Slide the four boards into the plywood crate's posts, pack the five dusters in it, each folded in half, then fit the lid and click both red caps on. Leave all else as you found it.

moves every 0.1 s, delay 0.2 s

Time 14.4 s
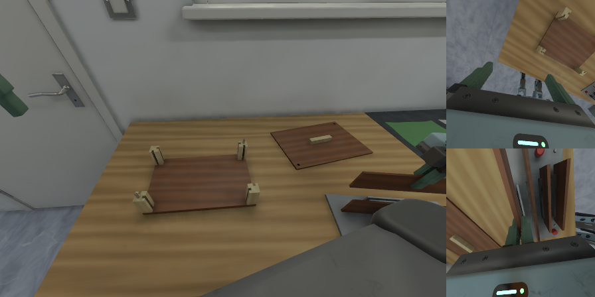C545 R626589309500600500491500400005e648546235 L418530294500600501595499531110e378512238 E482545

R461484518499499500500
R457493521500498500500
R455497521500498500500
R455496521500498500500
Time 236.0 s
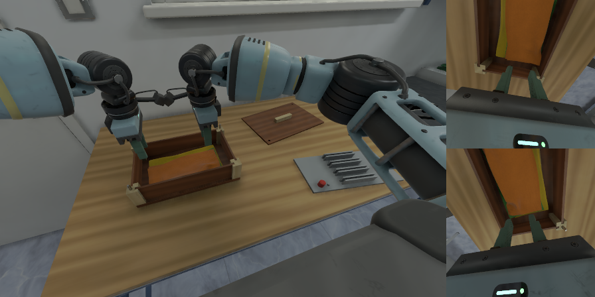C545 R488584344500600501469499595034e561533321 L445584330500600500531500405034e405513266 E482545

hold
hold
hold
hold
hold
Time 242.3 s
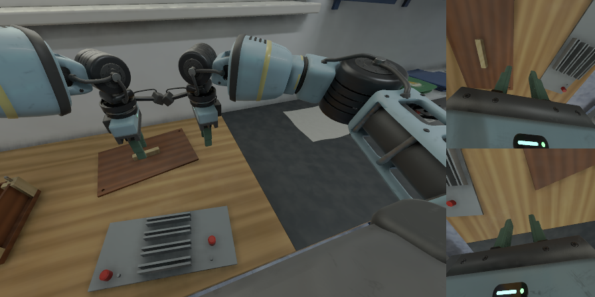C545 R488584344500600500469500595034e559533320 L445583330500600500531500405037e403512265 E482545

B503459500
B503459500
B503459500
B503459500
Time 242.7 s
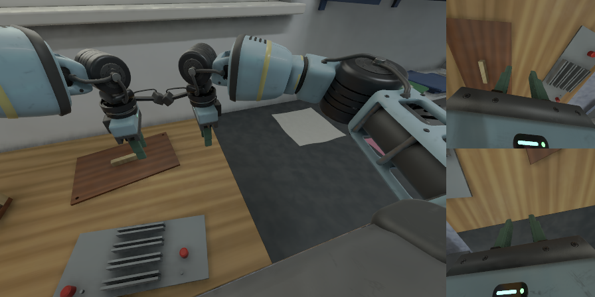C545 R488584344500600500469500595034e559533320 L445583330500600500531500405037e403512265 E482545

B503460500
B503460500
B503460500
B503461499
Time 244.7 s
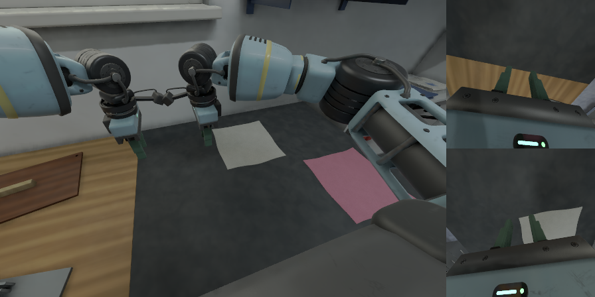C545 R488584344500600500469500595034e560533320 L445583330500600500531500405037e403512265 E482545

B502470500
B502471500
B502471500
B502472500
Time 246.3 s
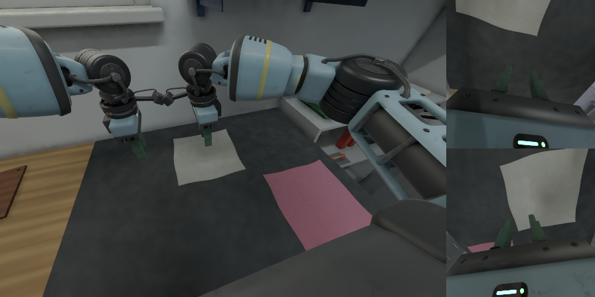C545 R488584344500600500469500595034e561533320 L445583330500600500531500405037e404512265 E482545

B501485500
B501486500
B501487500
B501488500
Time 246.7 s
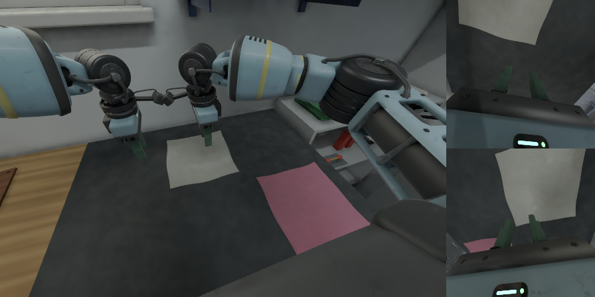C545 R488584344500600500469500595034e561533320 L445583330500600500531500405037e404512265 E482545

B500490500
B500491500
B501492500
B501493500
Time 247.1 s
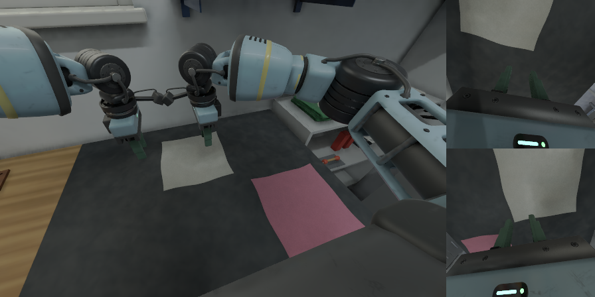C545 R488584344500600500469500595034e561533320 L445583330500600500531500405037e404512265 E482545

B500494500
B500495500
B500496500
hold
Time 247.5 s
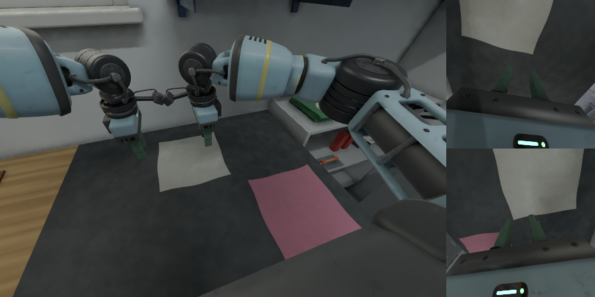C545 R488584344500600500469500595034e561533320 L445583330500600500531500405037e405512265 E482545

B501499500
hold
hold
hold
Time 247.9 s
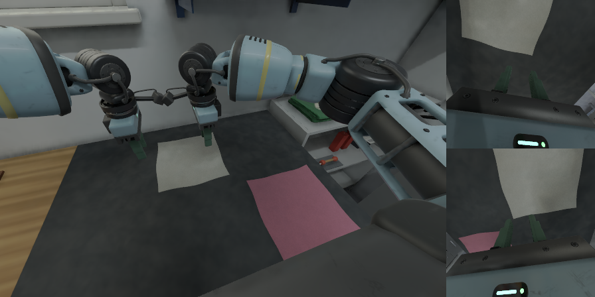C545 R488584344500600500469500595034e562533320 L445583330500600500531500405037e405512266 E482545

hold
R501512513 L501512513
R501525527 L501525527
R502531534 L502532533
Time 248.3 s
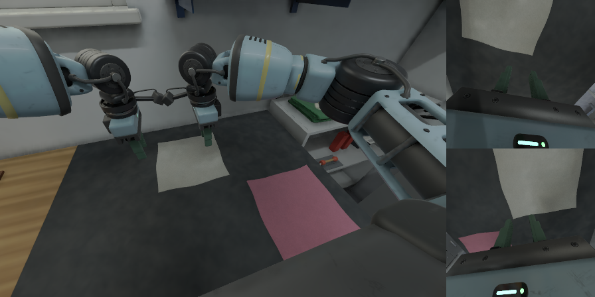C545 R488584344500600501469499595034e562533321 L445584331500600500531500405037e405513266 E482545

R502529533 L502531533
R502530529 L501531528
R501532525 L501532524
R500530515 L500530516
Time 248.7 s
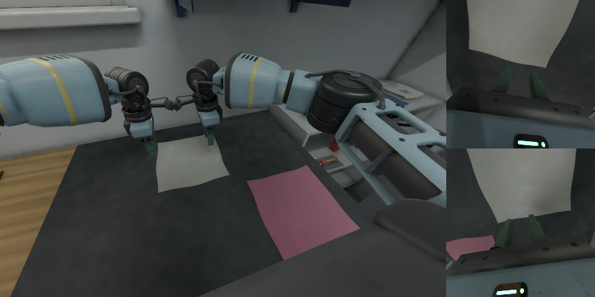C545 R489597358500600500469500595034e557539321 L446597344500600499531499405037e414524274 E482545

R500525507 L500526507
R501514502 L500515502
R500504500 L500504500
hold
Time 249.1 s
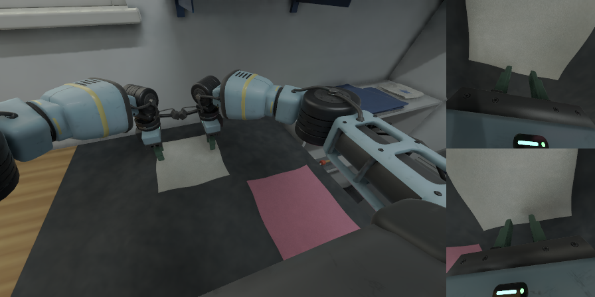C545 R489609364500600500469500595034e552546320 L446609350500600500531500405037e422535279 E482545

hold
R500506500499500500504 L500508502
R500512501499500500505 L500516503
R500514502 L501520503
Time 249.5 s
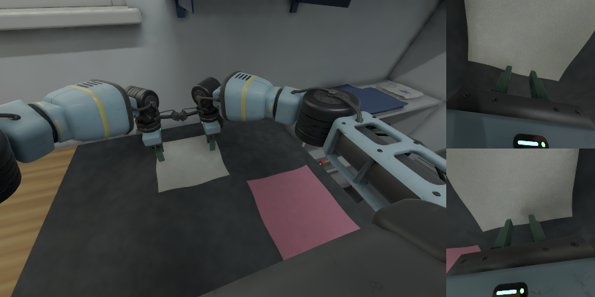C545 R489610364500600500469500595034e552547320 L446610350500600500531500405037e422536279 E482545

R500512502 L500517503
R500511501 L500515501
R500509500 L500512500
R500505500 L500507500
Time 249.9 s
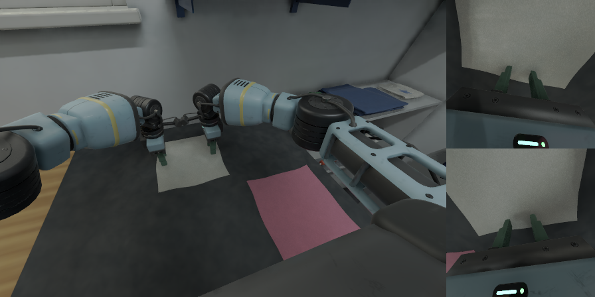C545 R489616364500600499469501595039e551550320 L446618351500600500531500405037e424542280 E482545

R501502500500501501500
hold
R500500500500500500500
hold
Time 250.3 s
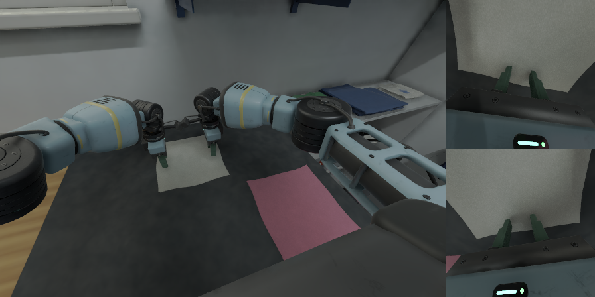C545 R489618364500600499470500595039e551551320 L446620351500600500531500405037e425544280 E482545

hold
L500501500
hold
L500502500
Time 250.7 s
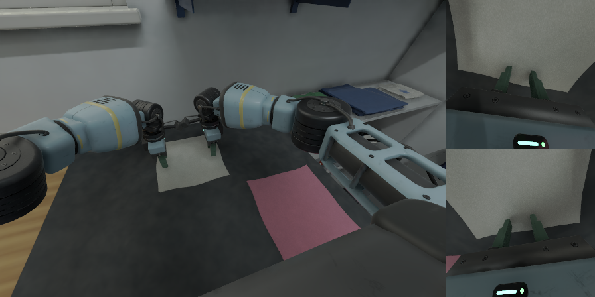C545 R489618364500600499470500595039e551551320 L446620351500600500531500405037e425544280 E482545

L500503500
L500503500
L500503500499501500497
R500500501
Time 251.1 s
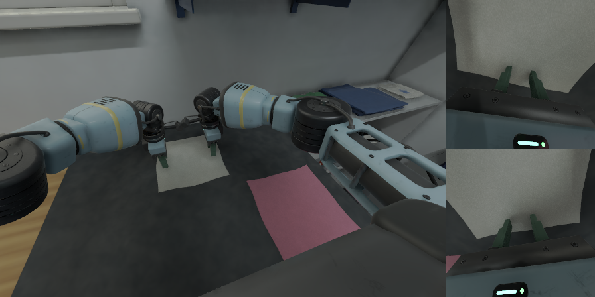C545 R489617364500600500470500595039e551551320 L446621352500600500531500405037e425544280 E482545

hold
hold
R500500500 L500503499500500499500
hold
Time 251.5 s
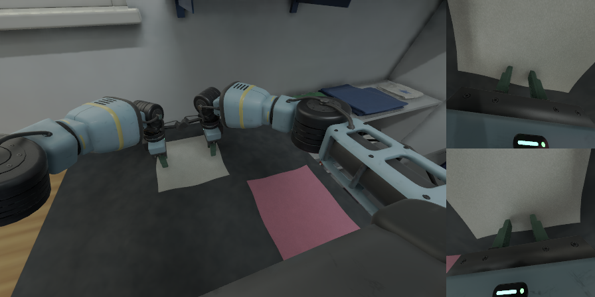C545 R489617365500600499470500595039e551551320 L446621352500600500530500405034e426545280 E482545

hold
L500502499499500500503
hold
hold
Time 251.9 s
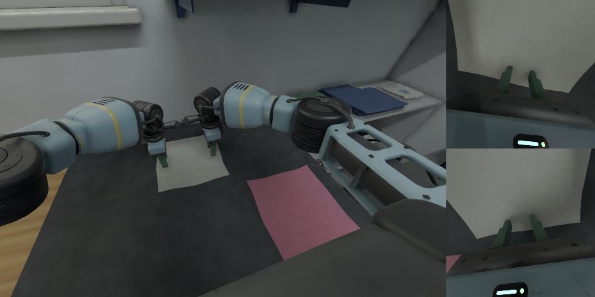C545 R489617365500600500470500595039e551551320 L446621352500600500530500405035e425544280 E482545

L500503500500500500497
hold
hold
L500502499499500500490
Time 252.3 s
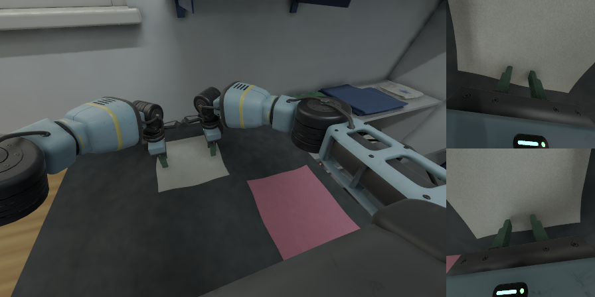C545 R489617365500600500470500595039e551551320 L446621352500600500530500405034e425544280 E482545

L500502499499500500490
L500503499500500500490
L500503499500500500490
L500503499499500500491
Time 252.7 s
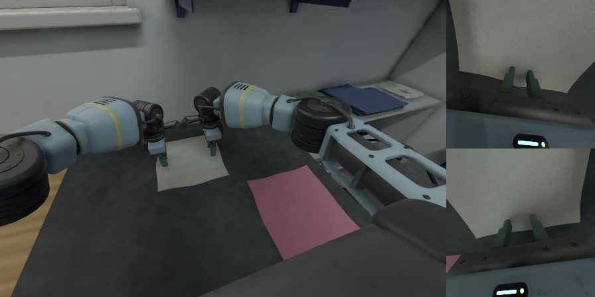C545 R489617364500600499470500595039e551551320 L446621352500600500530500405024e425544280 E482545

L500502499499500500492
L500503499499500500495
hold
hold
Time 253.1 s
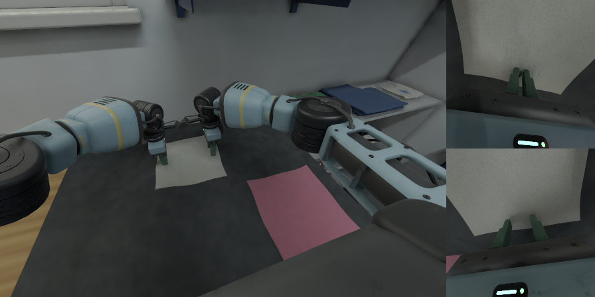C545 R489617365500600500470500595039e551551320 L446621352500600500530500405004e426544280 E482545

L500502499
hold
hold
L500503499
hold
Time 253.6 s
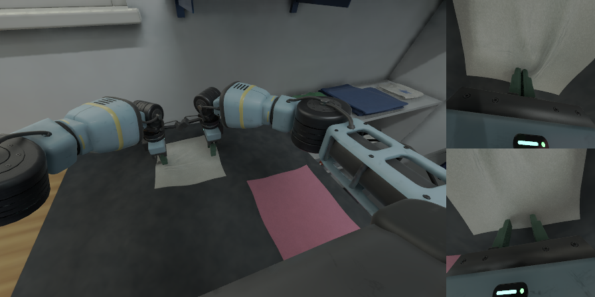C545 R489617365500600500470500595039e551551320 L446621352500600500531500405003e426544280 E482545

hold
hold
hold
L500502499
hold
hold
L500503499
hold
hold
hold
L500502499
hold
hold
L500503499
hold
hold
hold
hold
L500502499
hold
hold
L500503499
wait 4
L500502499
hold
hold
L500503499
hold
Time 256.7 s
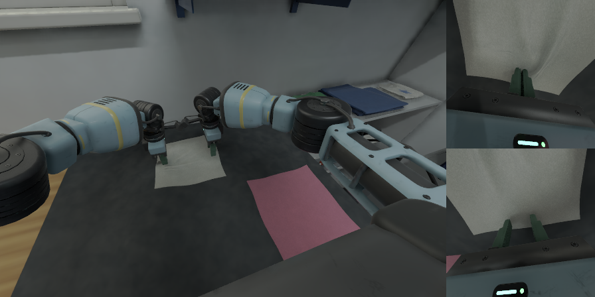C545 R489617365500600500470500595039e551551320 L446621352500600500531500405003e426544280 E482545

hold
hold
L500502499
hold
hold
L500503499
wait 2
R498503500500500500497
R497506499
R497506498
R498504499
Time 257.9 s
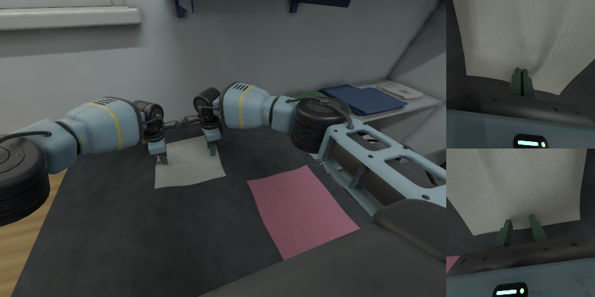C545 R489618364500600500470500595036e551552320 L446621352500600500531500405003e426545280 E482545

hold
R500501500
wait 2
R500501500
R500502500
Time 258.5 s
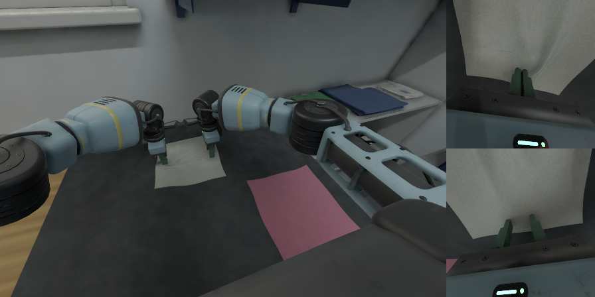C545 R488620364500600500470500595036e550553319 L446621352500600500531500405003e426545280 E482545

R500503500
R500503500
R500503500
hold
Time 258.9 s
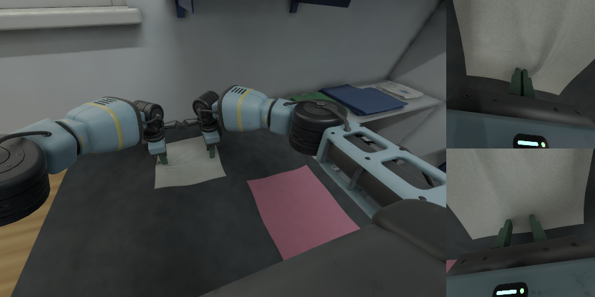C545 R488620364500600500470500595036e550553320 L446621352500600500531500405003e426545280 E482545

hold
hold
R500503500500500500500
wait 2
R500503500500500500490
R500503500500500500490
R500502500500500500490
R500502501500500500490
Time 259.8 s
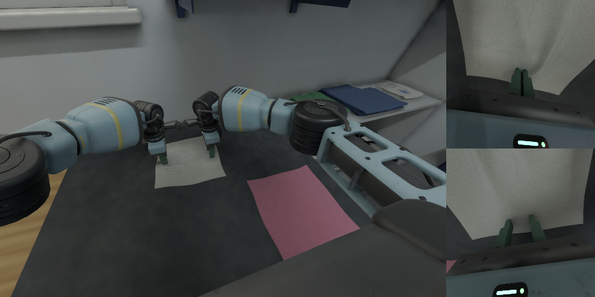C545 R488620364500600500470499595028e550553320 L446621352500600500531500405003e426545280 E482545

R500503501500500500490
R500503500499500500491
R500503500499500500492
hold
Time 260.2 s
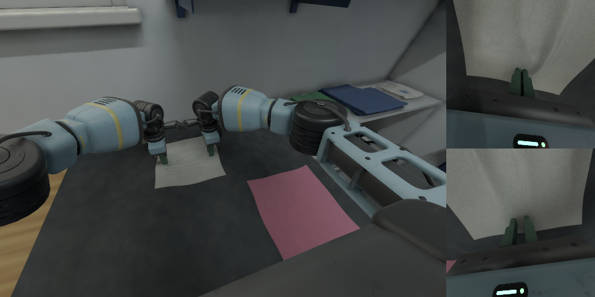C545 R488620364500600500470500595009e550553320 L446621352500600500530500405003e426545280 E482545

R500502500500500500495
hold
R501503500
hold
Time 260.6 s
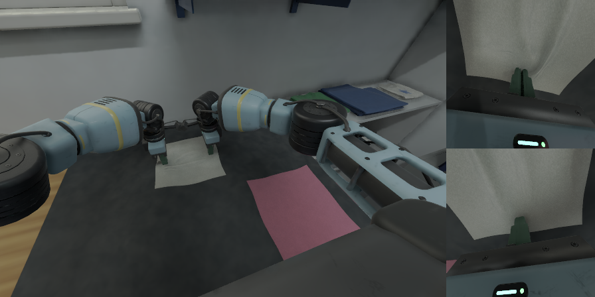C545 R488620364500600500470500595000e550553319 L446621352500600500531500405003e426545280 E482545

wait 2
R501500500500500499500
R501498500500500498519
R500495500
R500494500500500499540
R500495500500500499529
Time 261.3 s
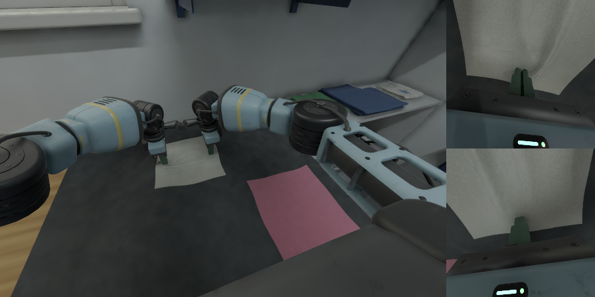C545 R488620364501600500469500595000e550553319 L446621352500600500531500405003e426544280 E482545

R500496500
hold
hold
hold
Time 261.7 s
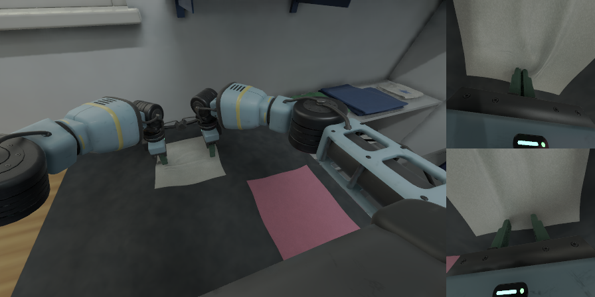C545 R488618364502600500469500595042e549551320 L446621352500600500531500405003e426544280 E482545

R499503501
R499505501
R499506500500500501500
R499505500
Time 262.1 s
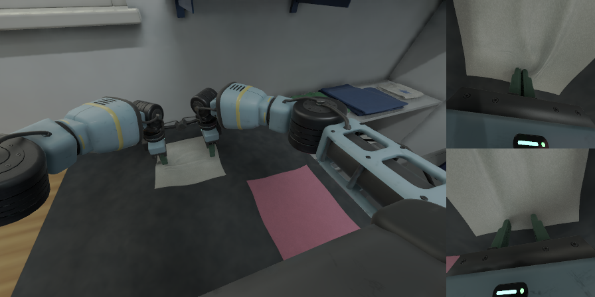C545 R488618364502600500470500595042e549551319 L446621352500600500531500405003e426545280 E482545

hold
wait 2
R500501500
R500503500
R500504501
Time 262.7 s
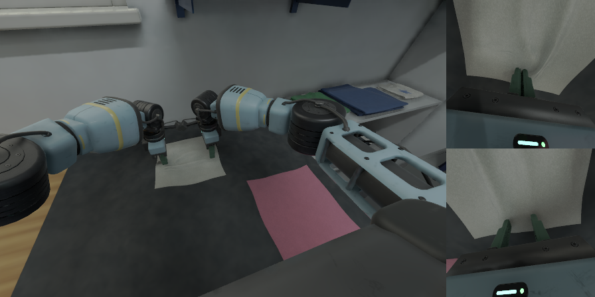C545 R488620364501600500470500595042e549553319 L446621352500600500531500405003e426545280 E482545

R500503501
R500504500
hold
hold
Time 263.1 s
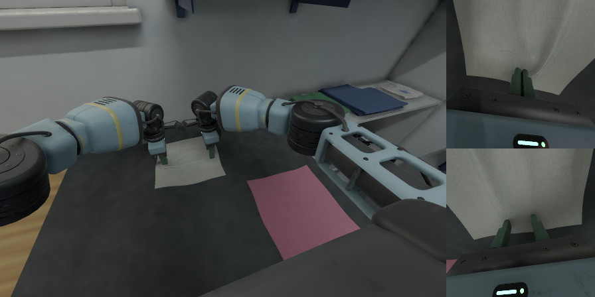C545 R488620364501600500470500595042e549553319 L446621352500600500531500405003e426545280 E482545

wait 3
R500504500500500500490
R500504500500500500490
R500503500500500500490
R500503501500500500490
R500504501500500500490
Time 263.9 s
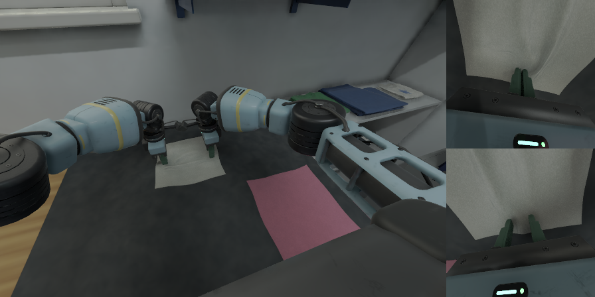C545 R488620364501600501470499595033e549553319 L446621352500600500531500405003e426545280 E482545

R500504500499500499490
R500503500500500499490
R500504500500500500493
R501504500500500500493
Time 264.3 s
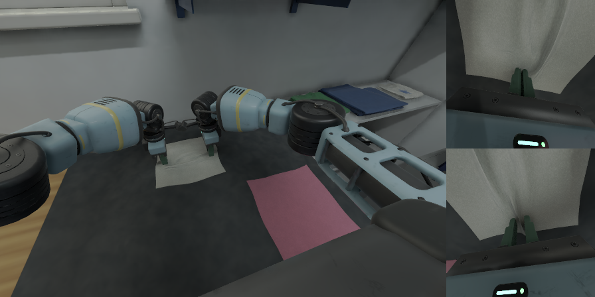C545 R488620364501600501470500595014e549553319 L446621352500600500531500405003e426545280 E482545

hold
R501504500499500500495
hold
hold
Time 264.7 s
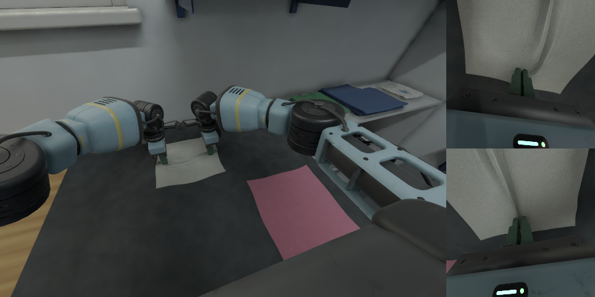C545 R488620364501600501470499595005e549553319 L446621352500600500531500405003e426545280 E482545

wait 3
R500497500 L501496500
R499489500 L501488500
R499479500500500501500 L501479500500500499500
R499473499 L500473500
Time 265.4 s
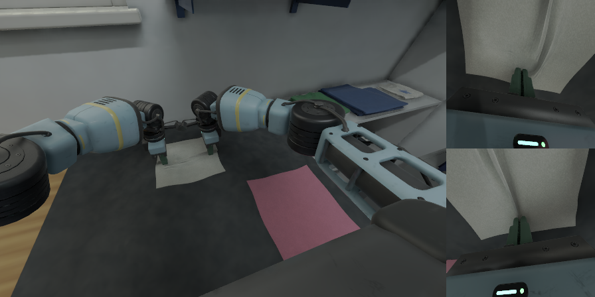C545 R488620364501600500470500595002e549553319 L446620351500600500530500405002e426544280 E482545

R500470500 L501470500
R500469500 L501469500
R500469500 L500469500
R500469499 L500469500
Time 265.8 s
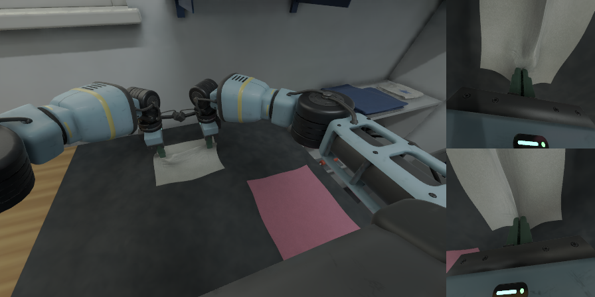C545 R487609364500600500470500595002e550547320 L447609352500600500530500405002e424538280 E482545

R500469498 L500469498
R500469496 L500470495
R500471490 L500471491
R500474485 L501474485
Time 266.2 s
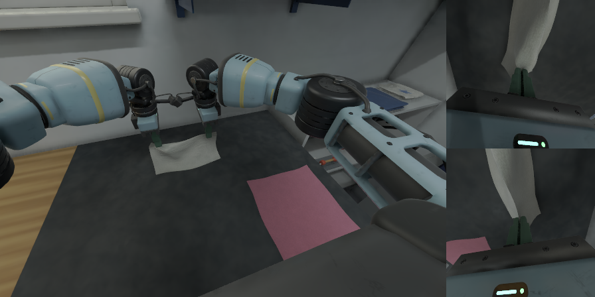C545 R487595364500600500470500595002e551540320 L447595351500600500530500405002e423530278 E482545

R501476480 L501476480
R502479477 L501478478
R501480476 L501479477
R501480476 L501479476
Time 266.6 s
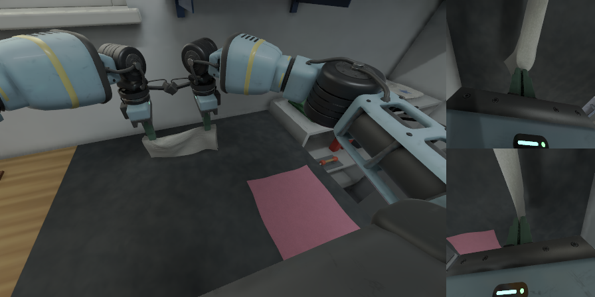C545 R487583357500600501470500595002e555534320 L447583345500600500530500405002e417521274 E482545

R501479476 L501479476
R501480476 L501480476
R502480476 L502480476e489481484
R501480477 L501480477
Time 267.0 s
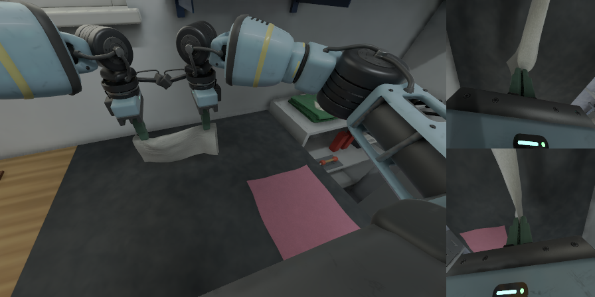C545 R488574347500600501470500595002e560529320 L447574335500600500530500405002e409512268 E482545

R501482479 L501482479
R501485481 L501484482
R501489486e502488497 L501488486e495495494
R500492491e501487497 L501492491e496494493
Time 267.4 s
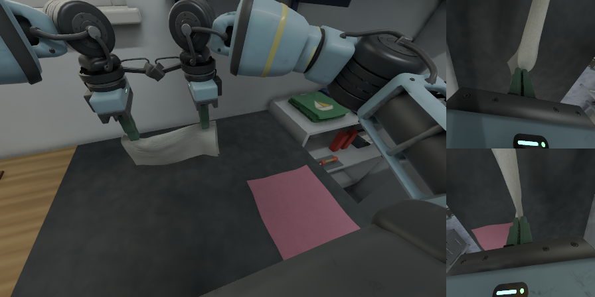C545 R488565337500600500470500595002e562525319 L448565325500600500530500405002e404504261 E482545

R500496496 L500497495
hold
R500501500
L500500501
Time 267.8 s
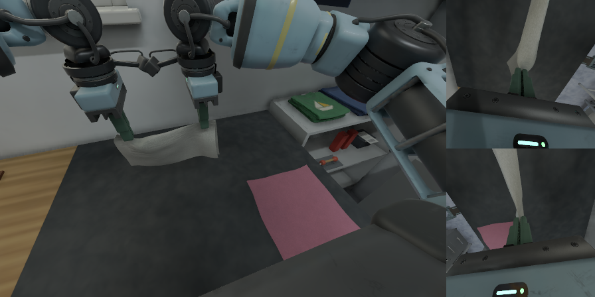C545 R489561332500600500470500595002e563521318 L448562320500600500530500405002e402502258 E482545

hold
hold
hold
hold
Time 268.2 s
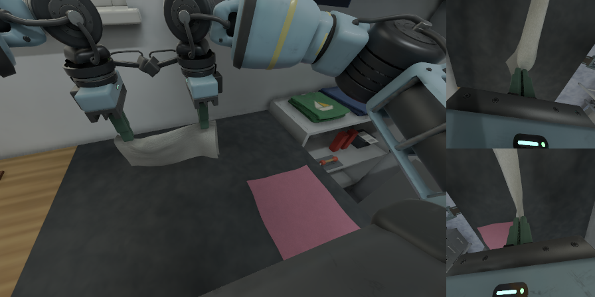C545 R489562332500600500470500595002e563521318 L448562320500600499530499405002e402502258 E482545

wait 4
B500501500
B500503500
B500504500
B500505500
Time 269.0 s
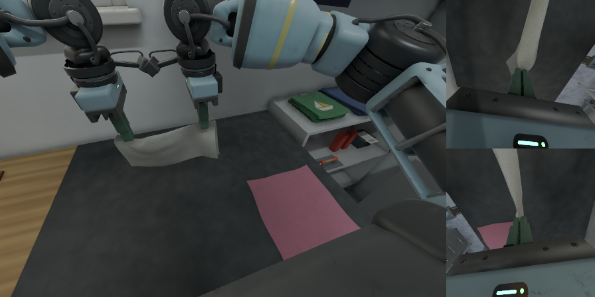C545 R488562332500600500470500595002e563521318 L448562320500600499530499405002e402502258 E482545

B499506500
B499507500
B499508500
B500509500
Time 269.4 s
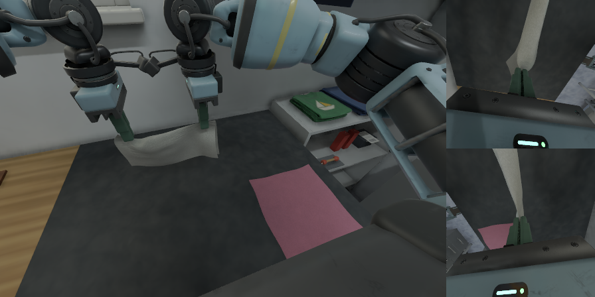C545 R489562332500600500470500595002e564521318 L448562320500600499530499405002e403502258 E482545

B500510500
B499512500
B499513500
B499514500
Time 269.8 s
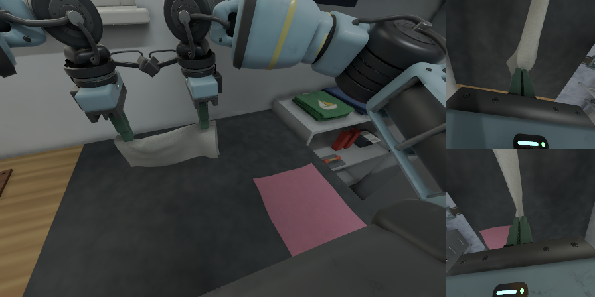C545 R489562332500600500470500595002e564521318 L448562320500600499530499405002e403502258 E482545

B499514500
B499516500
B499517500
B499518500
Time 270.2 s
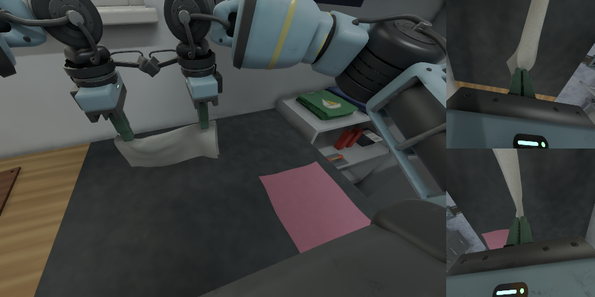C545 R489562332500600500470500595002e564521318 L448562320500600499530499405002e403502258 E482545

B498519500
B498520499
B499521499
B499522500
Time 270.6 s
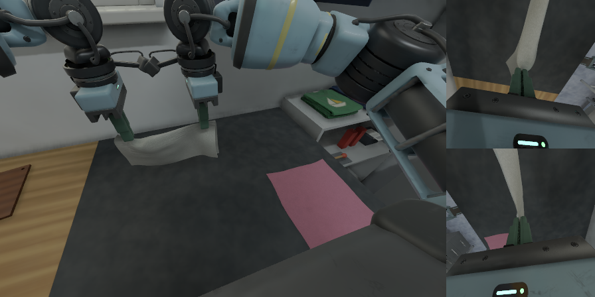C545 R489562332500600500470500595002e564521318 L448562320500600499530499405002e403502258 E482545

B498523500
B498524500
B498525500
B498526500
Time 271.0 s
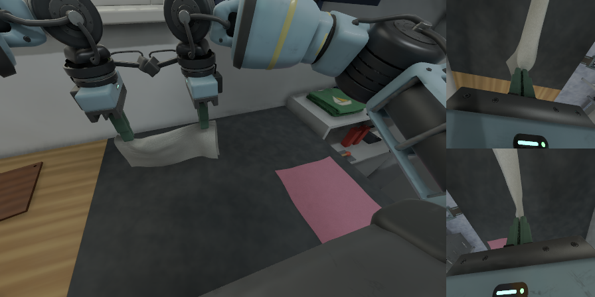C545 R489562332500600500470500595002e564521318 L448562320500600499530499405002e404502258 E482545

B498526500
B498527500
B498528500
B498529500
